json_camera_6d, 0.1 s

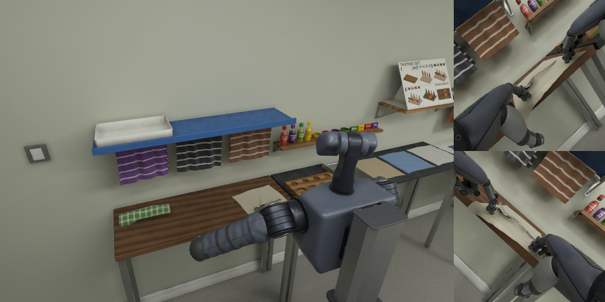R 350 339 1479, -24 64 73, -51 -72 46, 81, tips 15 -1 125, 21 95 125, 4 96 125, -13 95 122, -27 94 107. L 178 371 1420, -4 59 80, 11 80 -59, 80, tips 15 1 124, 24 -94 126, 7 -95 125, -10 -41 66, -22 -39 60. Base. Camera 1816, -1 -89 -45
{"right": {"position": [0.350, 0.339, 1.479], "rotation": [-0.824, 0.262, -0.502, -0.512, -0.724, 0.462], "gripper": 0.081, "thumb": [0.015, -0.001, 0.125], "index": [0.021, 0.095, 0.125], "middle": [0.004, 0.096, 0.125], "ring": [-0.013, 0.095, 0.122], "little": [-0.027, 0.094, 0.107]}, "left": {"position": [0.178, 0.371, 1.420], "rotation": [0.993, -0.066, 0.102, 0.114, 0.802, -0.586], "gripper": 0.080, "thumb": [0.015, 0.001, 0.124], "index": [0.024, -0.094, 0.126], "middle": [0.007, -0.095, 0.125], "ring": [-0.010, -0.041, 0.066], "little": [-0.022, -0.039, 0.060]}, "base": [0.000, 0.000, 0.000]}

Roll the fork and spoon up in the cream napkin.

{"right": {"position": [0.350, 0.337, 1.479], "rotation": [-0.819, 0.269, -0.506, -0.526, -0.704, 0.477], "gripper": 0.075, "thumb": [0.015, -0.001, 0.125], "index": [0.022, 0.090, 0.126], "middle": [0.004, 0.088, 0.126], "ring": [-0.013, 0.095, 0.122], "little": [-0.028, 0.096, 0.107]}, "left": {"position": [0.178, 0.381, 1.423], "rotation": [0.993, -0.064, 0.102, 0.113, 0.780, -0.616], "gripper": 0.065, "thumb": [0.015, 0.001, 0.124], "index": [0.024, -0.086, 0.127], "middle": [0.007, -0.083, 0.126], "ring": [-0.010, -0.040, 0.065], "little": [-0.021, -0.039, 0.059]}, "base": [0.000, 0.000, 0.000]}
